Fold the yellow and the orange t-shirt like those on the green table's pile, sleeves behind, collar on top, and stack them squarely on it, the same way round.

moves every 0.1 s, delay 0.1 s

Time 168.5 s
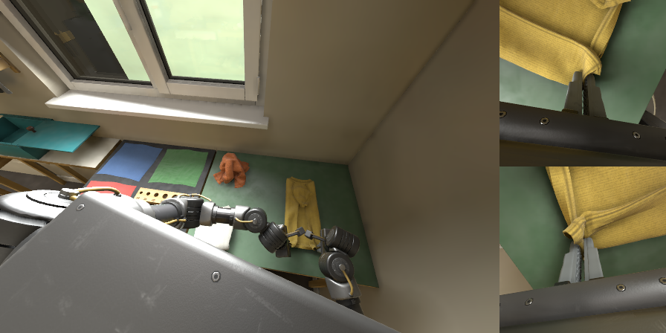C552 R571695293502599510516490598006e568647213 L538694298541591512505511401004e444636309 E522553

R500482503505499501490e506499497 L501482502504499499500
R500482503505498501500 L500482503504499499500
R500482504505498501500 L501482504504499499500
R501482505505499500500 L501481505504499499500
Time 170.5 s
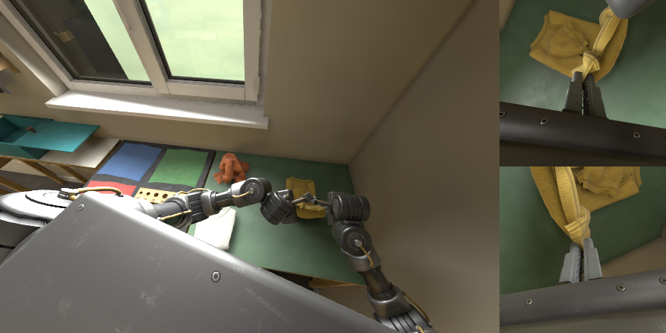C552 R575661324517592536510462592005e589640236 L542660328548578539513537408004e448635311 E522553

R504494535505501495500 L505495535
R504499534506501496500 L505499534
R505503534507500496500 L505503534500500499500e494481526
R505507534507500496500 L504507534499500499500
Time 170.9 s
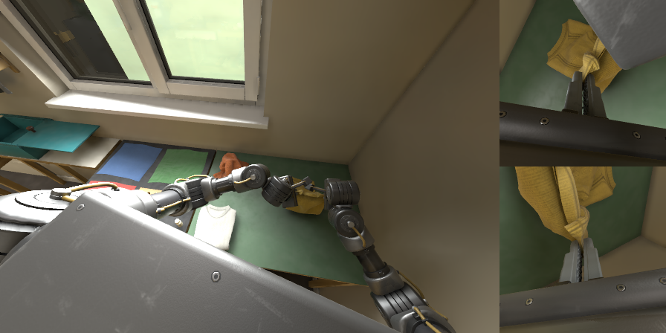C552 R577660337523588541509456589005e591637247 L545659342549577540515538409004e447629321 E522553

R504510535508500496500 L504511535498500499500
R504513534508500496500 L504513534497500499500
R504515532508499496500 L504515533497500499500
R505516530508499496500e487500511 L504516530497500499500
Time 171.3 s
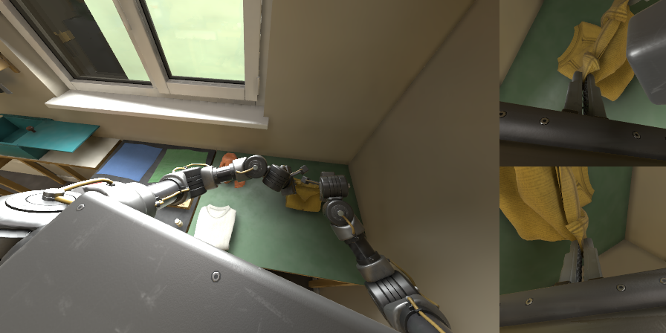C552 R578665353528582550506446584005e587635254 L546664357550578537515535407004e445622330 E522553

R504517528507500497500e485500510 L504517528497500499500
R503518525506500498500 L503517525
R503517522504500498500 L503517522498500499500
R502517518503500499500 L503516518498500500500
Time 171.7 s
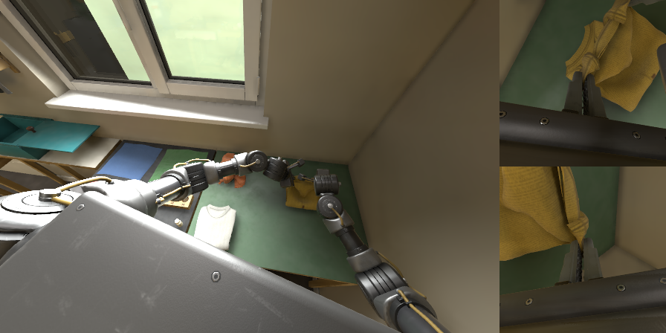C552 R580671362531577556504440580005e583635257 L548670366551579535515532406004e447620332 E522553

R502516515 L502515515497500500500
R502516512502499501500 L502515512498499500500
R502516511501499502500 L501516510498498501500
R501516509501499504500 L501516509498498501500
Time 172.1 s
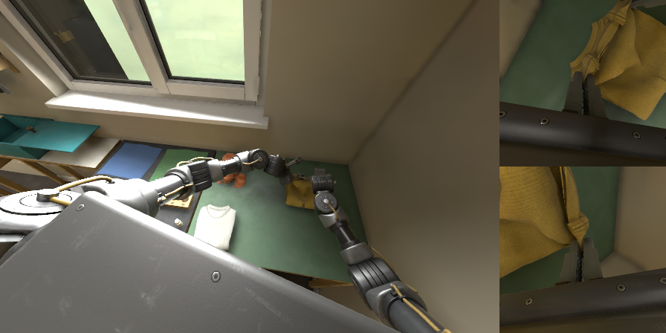C552 R580677368530576558503439579005e578634260 L549677372551580532516528405004e450619332 E522553

R501516508501498505500 L501516509498497502500
R501517507501498506500 L501517507498497502500
R501518506501498506500 L502517505498496502500
R500518505501498507500 L500517506498496502500
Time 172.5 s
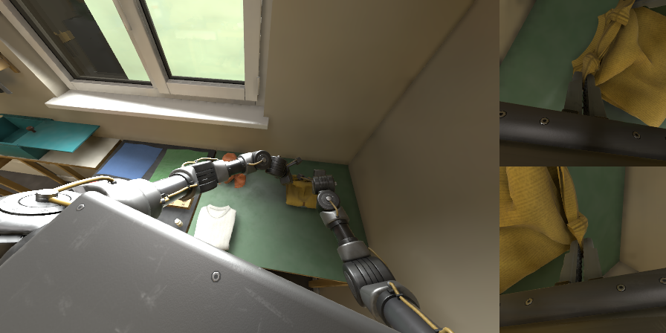C552 R581684371524577559506438578005e575635262 L549683375547582532518526405004e455618332 E522553

R500517504501498507500 L501516505498496502500
R501516504501498507500 L500516504498496503500
R500515503501498506500 L501515503498497502500
R500510502501499504500 L500510502499498502500
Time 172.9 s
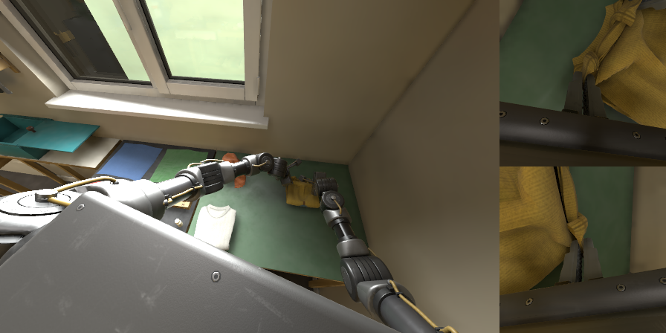C552 R581691373515578560510438578005e573634263 L550690377543584532523524406004e460618331 E522553

hold
hold
hold
hold
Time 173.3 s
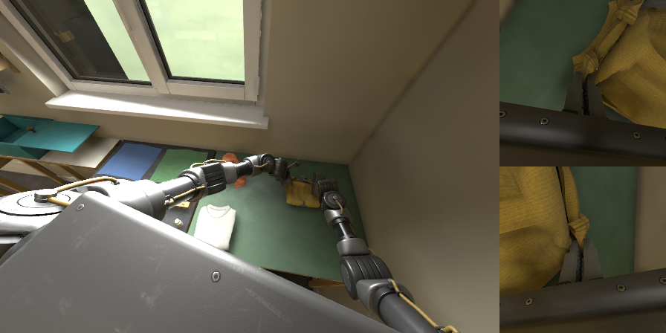C552 R581693373513578561511438578005e573634264 L549692378542585532524524406004e462618330 E522553

hold
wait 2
R500498501500500500527 L500498501500500500528
R500496503 L501497503
R500495505 L501496504
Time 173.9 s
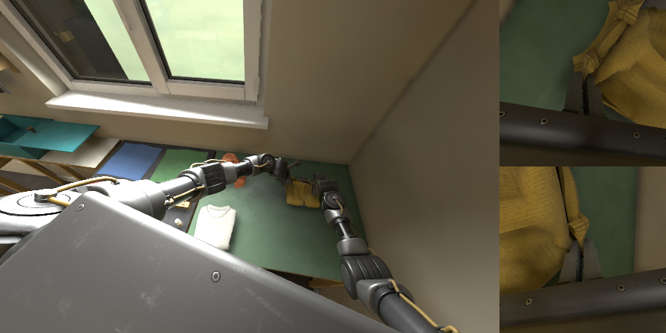C552 R581692374513578561511438578012e573634264 L549691378542585532524524406004e462618330 E522553

R501496505 L501497505
R501497507 L501497508
R501498510501500500500 L502498511
R502499516502499501500 L502500516501500499500
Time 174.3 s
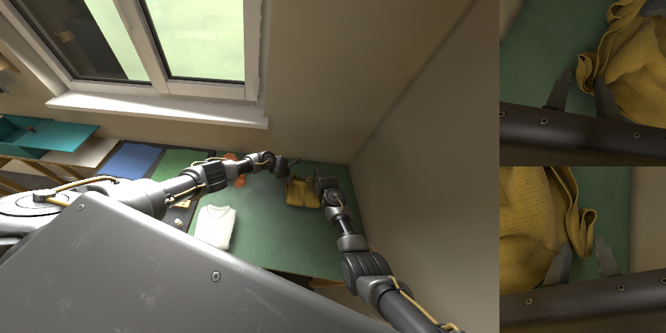C552 R581691376513578561511438578032e573633266 L550690380542585532523524406032e463616331 E522553

R503500521502499501500 L503501520502499499500
R503500524503499502500 L503500523503499499500
R503499522503499503500 L503499522504499499500
R503498514502500504500 L501499515
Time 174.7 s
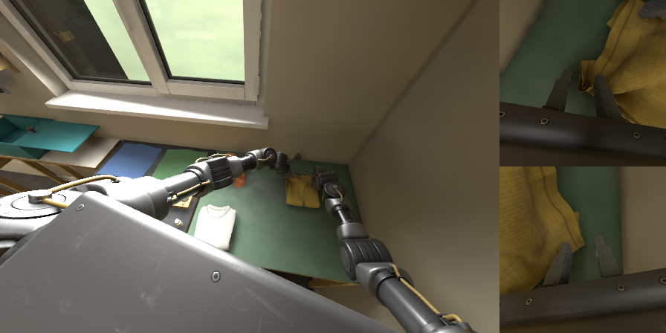C552 R582691384511576564511435576032e573628273 L551690388543584534525526407032e468613332 E522553

R501495506500501506500 L501497506500498499500
R501491500498503509500 L499493501498496498500
R502488498497505512500 L498489499497494497500
R502486498495508515500 L496486498496493497500
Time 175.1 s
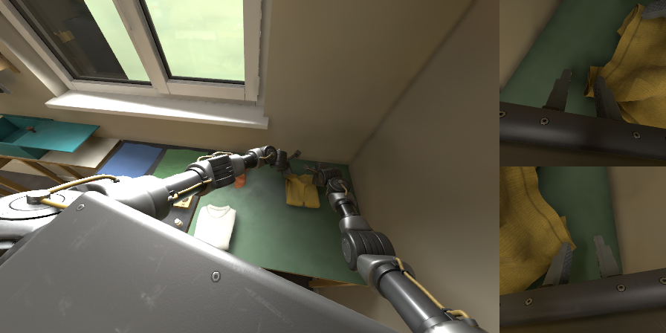C552 R583688387505577563519437576032e574624278 L551688391543583536528525407032e470611333 E522553

R502485497493510517500 L496484498495492496500
R502484497493510516500 L497483497495492496500
R503485495493509514500 L497485497495492497500e489502502
R502486496493508512500 L498487495495493497500e491501503
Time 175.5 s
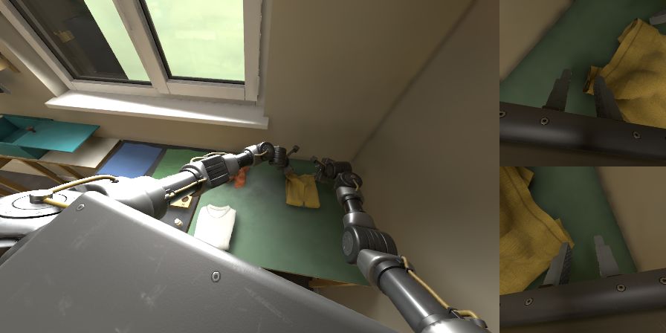C552 R584683385495583556541450576032e574622279 L550682390543583535539518410032e465613333 E522553

R502488496494507511500 L497488497496494497500e492501502
R501491496494506509500 L497490497497495498500
R501493496495505507500 L498492497497496498500
R500495498497503505500 L499495498
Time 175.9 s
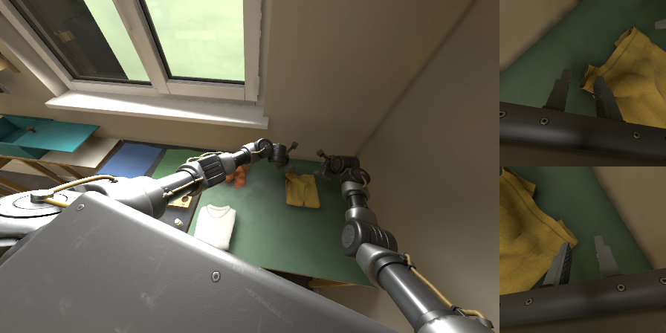C552 R585678384489586550554463576032e574620282 L549678389543583534547512412032e462614334 E522553

hold
hold
hold
R501500499 L500500499
R501500497500501499500 L500500497 B502500501
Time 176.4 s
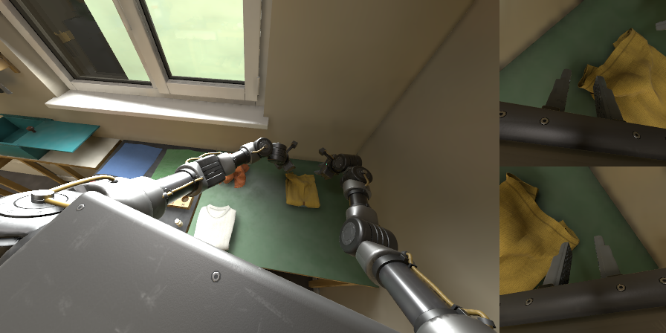C552 R585678383487586549557466575032e573619283 L548677388544583534548510413032e461614334 E522553

R499500495 L499500495 B505500502
R498500493e492509493 L498500493 B507500503
R497500492 L497501492 B509500504
R497501489 L497501489 B511500505
